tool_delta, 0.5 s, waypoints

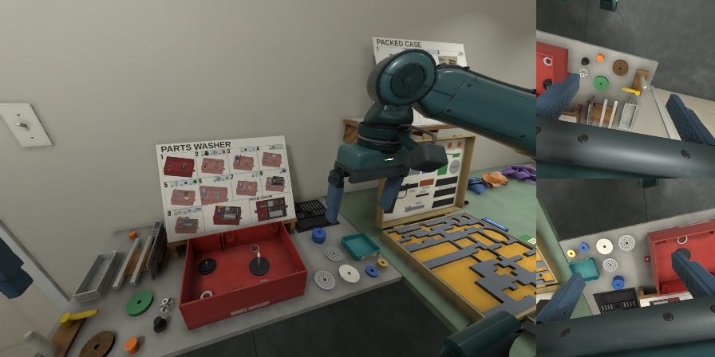R 169 203 270, 0 100 0, -95 0 -30, 110. L -343 200 108, 0 100 0, -96 0 -29, 110. Base. Head -17 28. Camera 500, 0 46 89, 100 0 0

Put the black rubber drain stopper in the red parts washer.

R500500500500500500500 L501500500 B570450497
